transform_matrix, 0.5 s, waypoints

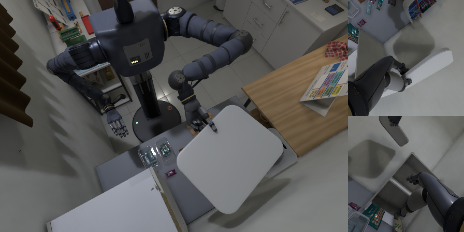R 328 -232 337, 78 4 -62, 61 13 78, 96, tips 15 -12 123, 21 106 124, 4 106 125, -13 107 122, -28 104 102. L 622 100 664, 98 11 17, -17 -2 99, 1, tips 17 -37 124, 24 -53 124, 7 -53 123, -10 -43 56, -22 -41 51. Base. Camera 761 -105 1274, -38 15 -91, 44 90 -3
right matrix: -0.106 0.611 0.785 0.328 0.991 0.126 0.036 -0.232 -0.077 0.782 -0.619 0.337; gripper: 0.096; thumb: 0.015 -0.012 0.123; index: 0.021 0.106 0.124; middle: 0.004 0.106 0.125; ring: -0.013 0.107 0.122; little: -0.028 0.104 0.102
left matrix: -0.107 -0.169 0.980 0.622 0.994 -0.016 0.106 0.100 -0.002 0.986 0.169 0.664; gripper: 0.001; thumb: 0.017 -0.037 0.124; index: 0.024 -0.053 0.124; middle: 0.007 -0.053 0.123; ring: -0.010 -0.043 0.056; little: -0.022 -0.041 0.051
base: 0.000 0.000 0.000

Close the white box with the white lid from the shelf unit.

right matrix: -0.106 0.610 0.785 0.326 0.991 0.125 0.037 -0.234 -0.076 0.782 -0.618 0.337
left matrix: -0.107 -0.158 0.982 0.621 0.994 -0.016 0.106 0.098 -0.001 0.987 0.159 0.665; gripper: 0.000; thumb: 0.020 -0.070 0.107; index: 0.021 -0.041 0.118; middle: 0.005 -0.039 0.116; ring: -0.011 -0.042 0.058; little: -0.021 -0.040 0.053
base: 0.000 0.000 0.113
